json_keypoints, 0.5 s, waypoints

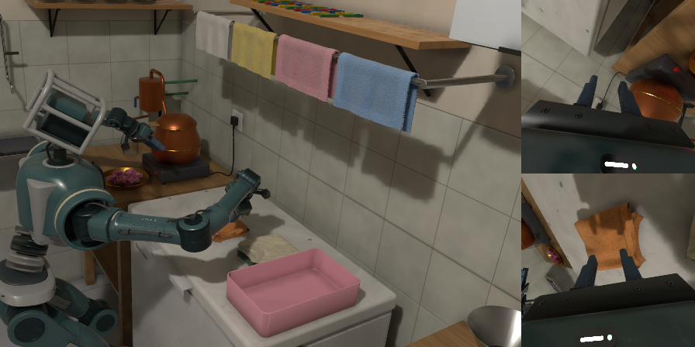R 529 -178 89, 5 57 -82, -3 -82 -57, 41. L 464 299 165, 76 -8 -65, -19 92 -33, 38. Base. Camera -292 -1583 927, 51 77 -39, 85 -52 8
{"right": {"points": [523.4, -246.4, 187.7, 530.4, -153.3, 106.3, 528.4, -203.5, 71.6]}, "left": {"points": [372.9, 308.4, 242.7, 458.5, 326.1, 155.5, 469.5, 272.1, 174.9]}, "base": [0.0, 0.0, 0.000]}

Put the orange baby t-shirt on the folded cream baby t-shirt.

{"right": {"points": [521.6, -143.3, 226.3, 531.8, -80.5, 118.7, 528.9, -148.7, 101.6]}, "left": {"points": [372.9, 308.2, 242.7, 458.5, 325.9, 155.5, 469.5, 271.9, 174.9]}, "base": [0.0, -0.1, 0.000]}
